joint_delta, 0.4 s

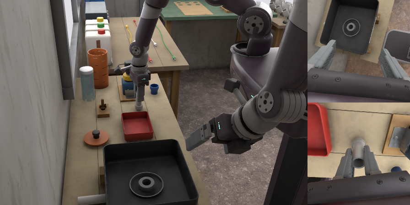R joints 29 57 20 85 0 18 136, 423 -388 43, 0 0 -100, 25 -97 0, 24. L joints 39 15 17 131 62 43 -3, 338 239 268, 31 -52 -79, -95 -12 -29, 94. Torso joints 821. Base. Camera 572 791 729, -15 -84 -51, -99 16 2

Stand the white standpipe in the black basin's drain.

R490457501531499513407494 L501500500500500500500500 B500500500
